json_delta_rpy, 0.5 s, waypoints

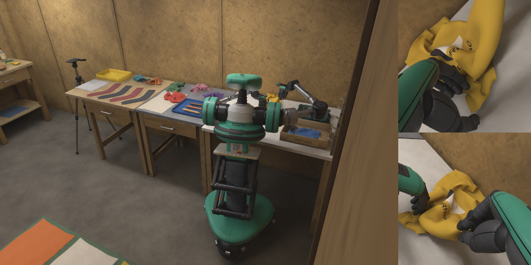R 614 -212 133, 7 22 -97, 94 31 14, 0, tips 12 46 124, 22 49 125, 2 47 125, -13 47 122, -27 49 110. L 625 -80 23, 0 -6 -100, -90 44 -2, 41, tips 15 -19 124, 21 -74 126, 4 -75 125, -13 -76 121, -28 -77 109. Base. Camera -1577 -287 1164, 80 28 -53, 30 -95 -5

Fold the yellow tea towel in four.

{"right": {"position": {"x": 0.1, "y": -0.1, "z": 0.2}, "rotation": {"roll": -0.6, "pitch": -0.3, "yaw": -0.6}, "thumb": {"thumb_x": 6.8, "thumb_y": 28.8, "thumb_z": -15.9}, "index": {"index_x": -3.8, "index_y": -18.1, "index_z": -8.4}, "middle": {"middle_x": 2.5, "middle_y": -8.1, "middle_z": -4.5}, "ring": {"ring_x": 0.0, "ring_y": 0.5, "ring_z": 0.0}, "little": {"little_x": -0.4, "little_y": 0.4, "little_z": 0.0}}, "left": {"position": {"x": -0.1, "y": 0.2, "z": -3.4}, "rotation": {"roll": 0.0, "pitch": -0.1, "yaw": -0.6}, "grip": 0.44, "thumb": {"thumb_x": -0.2, "thumb_y": 0.9, "thumb_z": 0.0}, "index": {"index_x": 0.0, "index_y": -1.1, "index_z": -1.0}, "middle": {"middle_x": -0.1, "middle_y": -0.3, "middle_z": 0.5}, "ring": {"ring_x": 0.5, "ring_y": 0.3, "ring_z": -0.1}, "little": {"little_x": 0.1, "little_y": 0.1, "little_z": 0.0}}}
